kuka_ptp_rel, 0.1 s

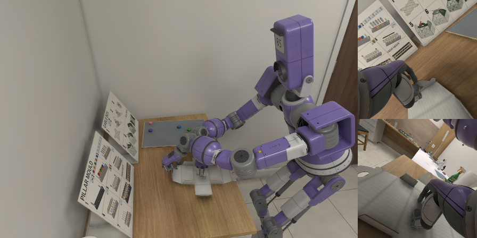R joints 54 26 -34 95 69 -72 -51, 467 -36 -1, 3 14 -99, 13 98 14, 11, tips 16 28 105, 17 65 108, 6 44 74, -10 41 66. L joints 97 4 -83 61 43 -65 56, 627 -62 37, -9 1 -100, -99 13 9, 0, tips 18 -42 106, 20 -55 107, 7 -44 65, -10 -41 57. Torso joints 406. Base. Camera 690 869 948, -10 -84 -54, -99 13 -3

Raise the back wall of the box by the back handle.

R: PTP_REL {A1 0.07, A2 0.04, A3 0.03, A4 0.17, A5 0.00, A6 -0.08, A7 0.13}
R: GRIP(14.5)
L: PTP_REL {A1 1.19, A2 1.09, A3 -0.13, A4 2.88, A5 0.71, A6 -1.74, A7 1.06}
L: SET_thumb({thumb_x 0.4, thumb_y -1.1, thumb_z -0.7})
L: SET_index({index_x 1.1, index_y 1.1, index_z -0.8})
